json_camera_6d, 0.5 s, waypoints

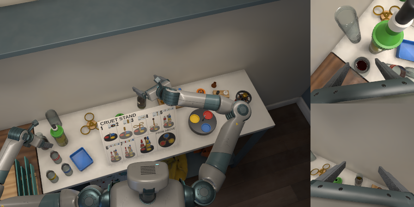R -53 -109 1649, -50 -31 81, 81 -49 32, 128. L -623 209 1697, 10 23 97, 89 41 -19, 100. Base. Camera 1678, 4 -49 -87
{"right": {"position": [-0.053, -0.109, 1.649], "rotation": [-0.299, -0.817, -0.493, 0.812, -0.489, 0.318], "gripper": 0.128}, "left": {"position": [-0.623, 0.209, 1.697], "rotation": [0.443, -0.881, 0.166, 0.891, 0.413, -0.187], "gripper": 0.100}, "base": [0.000, 0.000, 0.000]}

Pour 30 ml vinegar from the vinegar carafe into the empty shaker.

{"right": {"position": [-0.053, -0.109, 1.649], "rotation": [-0.299, -0.817, -0.493, 0.812, -0.489, 0.318], "gripper": 0.128}, "left": {"position": [-0.622, 0.212, 1.707], "rotation": [0.450, -0.878, 0.163, 0.887, 0.419, -0.192], "gripper": 0.060}, "base": [0.000, 0.000, 0.000]}
